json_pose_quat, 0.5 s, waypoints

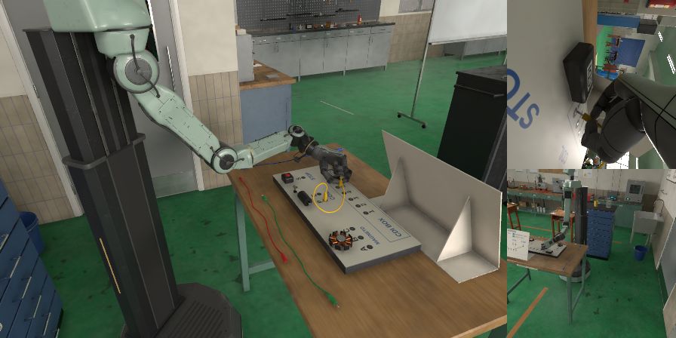R 589 408 61, 50 -68 -53, 81 59 0, 0, tips 24 49 129, 24 72 131, 8 54 75, -14 52 67. Base. Camera 759 -650 700, -40 78 -48, 90 43 -5
{"arm": {"position": [0.589, 0.408, 0.061], "rotation": [0.433, 0.398, 0.779, -0.218], "gripper": 0.000, "thumb": [0.024, 0.049, 0.129], "index": [0.024, 0.072, 0.131], "middle": [0.008, 0.054, 0.075], "ring": [-0.014, 0.052, 0.067]}, "base": [0.000, 0.000, 0.000]}

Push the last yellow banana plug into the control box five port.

{"arm": {"position": [0.576, 0.420, 0.061], "rotation": [0.432, 0.396, 0.780, -0.221], "thumb": [0.026, 0.065, 0.118], "index": [0.027, 0.056, 0.121], "ring": [-0.014, 0.052, 0.066]}}
